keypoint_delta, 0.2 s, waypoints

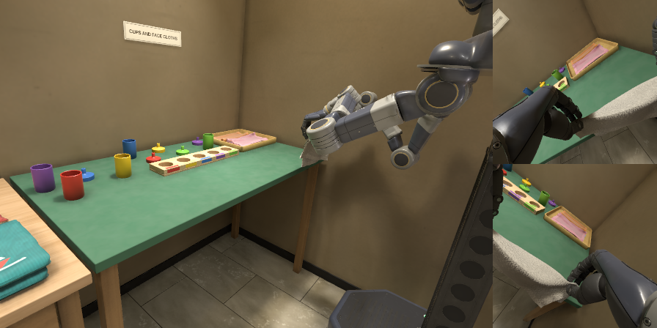R 427 273 1325, -15 99 6, -77 -16 62, 4, tips 15 35 125, 22 54 126, 4 55 125, -12 47 122, -28 49 110. L 298 257 1171, -10 99 14, 77 17 -62, 3, tips 15 -36 125, 21 -54 125, 4 -54 126, -13 -48 122, -28 -50 110. Base. Camera 417, 2 33 94, 100 -7 0

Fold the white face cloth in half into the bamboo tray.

R497515502499499500506500495t501504499i500497499m500499499r500501500l500500500 L497507501499500502506502497t500498500i500502499m500500500r500500500l500500500 B500500500
